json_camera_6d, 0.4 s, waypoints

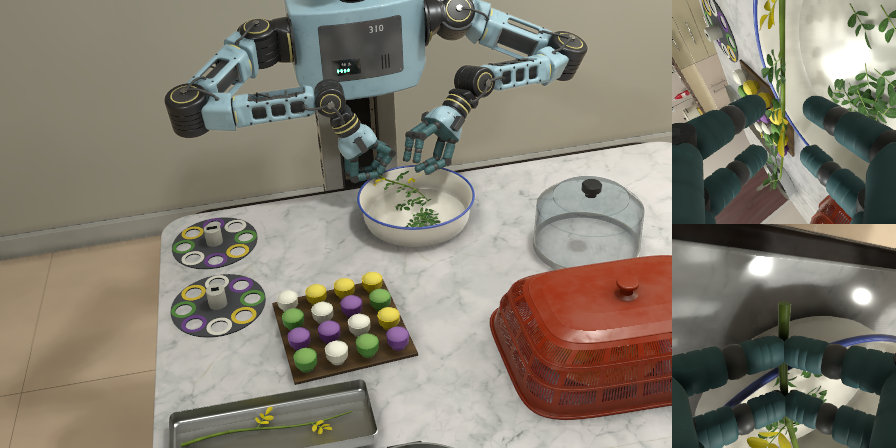R 95 -108 1854, 49 73 47, 82 -57 2, 0, tips 19 -6 108, 19 6 108, -19 7 109, -19 -6 109. L 177 -132 1753, -57 81 -15, 67 56 49, 21, tips 18 19 131, 19 -19 131, -19 -19 131, -19 19 131. Base. Camera 1786, -9 -82 -57
{"right": {"position": [0.095, -0.108, 1.854], "rotation": [-0.280, -0.373, 0.885, 0.823, -0.568, 0.021], "gripper": 0.000, "thumb": [0.019, -0.006, 0.108], "index": [0.019, 0.006, 0.108], "middle": [-0.019, 0.007, 0.109], "ring": [-0.019, -0.006, 0.109]}, "left": {"position": [0.177, -0.132, 1.753], "rotation": [-0.481, -0.174, 0.859, 0.670, 0.559, 0.488], "gripper": 0.021, "thumb": [0.018, 0.019, 0.131], "index": [0.019, -0.019, 0.131], "middle": [-0.019, -0.019, 0.131], "ring": [-0.019, 0.019, 0.131]}, "base": [0.000, 0.000, 0.000]}

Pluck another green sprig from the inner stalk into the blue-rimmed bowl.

{"right": {"position": [0.096, -0.106, 1.855], "rotation": [-0.281, -0.375, 0.883, 0.823, -0.568, 0.020], "gripper": 0.000, "thumb": [0.019, 0.001, 0.103], "index": [0.019, -0.004, 0.101], "middle": [-0.019, -0.003, 0.102], "ring": [-0.019, 0.003, 0.102]}, "left": {"position": [0.156, -0.107, 1.746], "rotation": [-0.491, -0.141, 0.860, 0.664, 0.579, 0.474], "gripper": 0.022, "thumb": [0.018, 0.019, 0.131], "index": [0.019, -0.019, 0.131], "middle": [-0.019, -0.019, 0.131], "ring": [-0.019, 0.019, 0.131]}, "base": [0.000, 0.000, 0.000]}
